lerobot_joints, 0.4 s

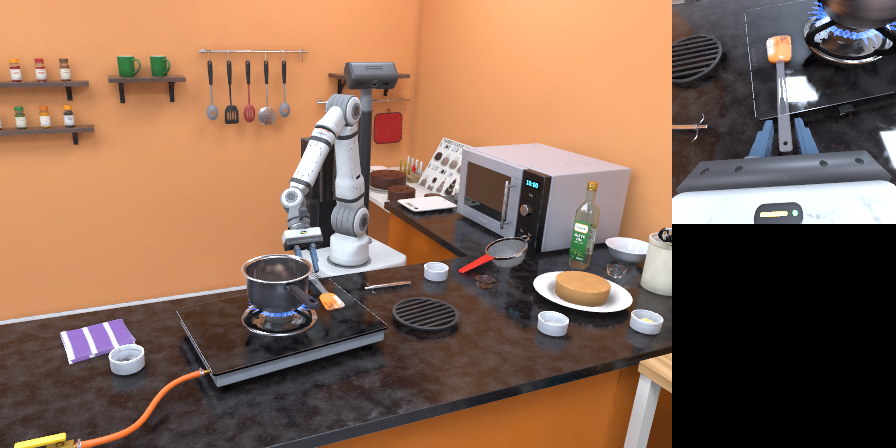R joints 65 3 134 72 36 67, 353 -339 80, 68 -14 -72, -20 -98 1, 30. Torso joints 381. Base. Camera 1650 -1088 740, -79 51 -33, 54 84 2
{"j1.pos": 65.5, "j2.pos": 3.2, "j3.pos": 134.4, "j4.pos": 72.4, "j5.pos": 36.2, "j6.pos": 66.6, "grip.pos": 27, "t1.pos": 380.5, "forward.pos": 0.0, "left.pos": 0.0, "turn_left.pos": 0.0}

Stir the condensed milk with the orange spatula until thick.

{"j1.pos": 63.5, "j2.pos": 6.1, "j3.pos": 134.0, "j4.pos": 77.1, "j5.pos": 34.3, "j6.pos": 62.8, "grip.pos": 27, "t1.pos": 380.6, "forward.pos": 0.1, "left.pos": 0.0, "turn_left.pos": 0.0}
